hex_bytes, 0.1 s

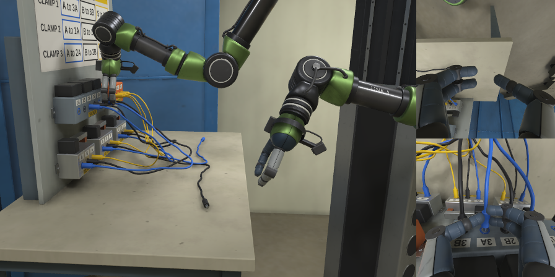R -308 184 1156, -6 99 -10, 13 -10 -99, 3, tips 0 -10 128, 12 9 130, -12 12 132. L 112 273 716, -38 92 7, -18 0 -98, 26, tips 0 22 130, 12 -21 130, -12 -21 130. Base. Camera 405, 0 25 97, 100 -1 0

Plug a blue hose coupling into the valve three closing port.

7EC8027FA800800800FFF8008008008008008008008008008048007FC800800800CB6800800800800800800800800800800800800
